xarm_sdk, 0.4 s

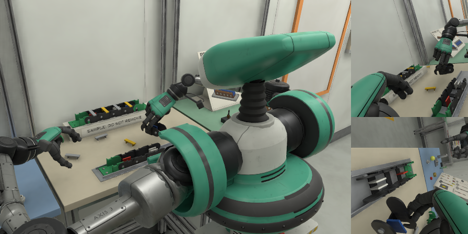R 544 -23 974, 50 19 -85, -36 93 0, 48, tips 15 15 124, 23 78 125, 6 77 125, -10 42 56, -22 41 51. L 426 329 1035, 8 -60 -80, -68 55 -48, 72, tips 15 -3 124, 24 -90 126, 6 -90 126, -10 -41 66, -21 -40 59. Base. Camera -386 555 1562, 72 -53 -45, -58 -81 4
right.set_servo_cartesian([544.2, -22.5, 973.6, -179.7, 32.1, -158.6])
right.set_gripper_position(426)
right.move_thumb(15.1, 14.7, 124.5)
right.move_index(23.4, 78.0, 125.4)
right.move_middle(6.0, 77.5, 125.3)
right.move_ring(-10.1, 42.4, 56.1)
right.move_little(-21.8, 41.3, 51.1)
left.set_servo_cartesian([425.5, 329.1, 1035.1, -148.8, -21.3, -141.2])
left.set_gripper_position(635)
left.move_thumb(14.9, -3.3, 124.4)
left.move_index(23.8, -90.0, 125.6)
left.move_middle(6.4, -90.0, 125.6)
left.move_ring(-9.8, -40.6, 65.6)
left.move_little(-21.0, -39.5, 59.0)
base.move(0.0, 0.0, 0.0)

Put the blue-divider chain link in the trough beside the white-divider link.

right.set_servo_cartesian([519.7, -22.6, 976.0, -180.0, 31.9, -130.9])
right.set_gripper_position(294)
right.move_thumb(17.5, 44.0, 117.4)
right.move_index(22.5, 62.9, 123.3)
right.move_middle(5.6, 61.3, 121.0)
right.move_ring(-10.6, 41.9, 56.7)
right.move_little(-21.1, 40.5, 51.7)
left.set_servo_cartesian([425.9, 329.3, 1035.1, -148.8, -21.3, -141.2])
left.set_gripper_position(634)
left.move_thumb(15.0, -3.9, 124.4)
left.move_index(23.8, -90.2, 125.6)
left.move_middle(6.4, -89.5, 125.6)
left.move_ring(-9.8, -40.6, 65.1)
left.move_little(-20.7, -39.6, 59.1)
